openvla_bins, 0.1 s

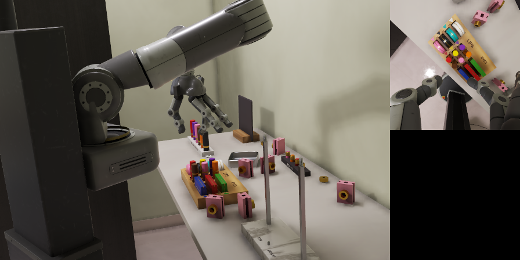R -12 -8 1559, 10 96 27, 83 6 -55, 54, tips 0 -40 176, 30 125 157, 0 38 178, -30 124 157. Base. Camera 593, -8 -97 -24

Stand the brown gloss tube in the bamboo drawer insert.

128 127 128 127 128 129 91 128 128 128 128 128 128 128 128 128 128 128 128 128 128 128
